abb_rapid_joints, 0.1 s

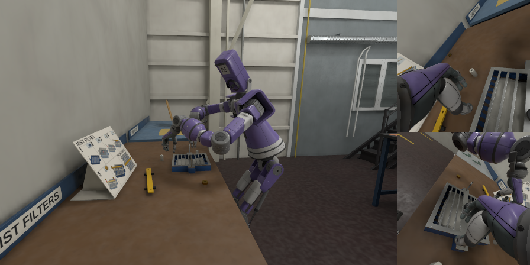R joints 99 53 -89 126 79 -49 -4, 384 -53 100, 0 1 -100, 24 97 1, 43, tips 15 18 124, 24 76 125, 6 75 125, -10 40 66. L joints 75 35 -47 101 56 -75 8, 550 85 111, -1 0 -100, -76 65 1, 42, tips 15 -18 124, 24 -75 125, 6 -75 125, -10 -40 66. Torso joints 447. Base. Camera 482 1318 465, -9 -98 -19, -100 9 0
T_ROB_R: MoveAbsJ [99.0,53.3,-88.5,126.1,78.7,-49.3,-3.8], vmax, fine, tool0;
T_ROB_R: g_MoveTo 42.8;
T_ROB_R: Set_thumb [15.2,17.8,124.3];
T_ROB_R: Set_index [24.3,75.7,124.9];
T_ROB_R: Set_middle [5.7,75.5,125.2];
T_ROB_R: Set_ring [-10.0,40.1,65.9];
T_ROB_L: MoveAbsJ [75.1,34.7,-47.2,100.8,55.9,-74.6,7.8], vmax, fine, tool0;
T_ROB_L: g_MoveTo 42.1;
T_ROB_L: Set_thumb [14.7,-18.3,124.1];
T_ROB_L: Set_index [23.5,-75.4,125.4];
T_ROB_L: Set_middle [6.5,-75.4,125.2];
T_ROB_L: Set_ring [-10.3,-40.1,66.4];
Set_torso [446.7];
Set_base [0.0,0.0,0.0];

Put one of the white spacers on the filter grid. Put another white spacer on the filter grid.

T_ROB_R: MoveAbsJ [98.1,60.0,-88.1,128.6,81.6,-48.9,-8.6], vmax, fine, tool0;
T_ROB_R: Set_thumb [15.3,17.8,124.4];
T_ROB_R: Set_ring [-10.0,40.0,65.9];
T_ROB_L: MoveAbsJ [78.7,25.9,-50.1,90.9,53.4,-72.9,5.2], vmax, fine, tool0;
T_ROB_L: g_MoveTo 41.9;
T_ROB_L: Set_thumb [14.8,-18.0,124.2];
T_ROB_L: Set_index [23.5,-74.9,125.4];
T_ROB_L: Set_middle [6.5,-75.5,125.2];
T_ROB_L: Set_ring [-10.3,-40.8,66.0];
Set_base [0.0,0.1,0.0];
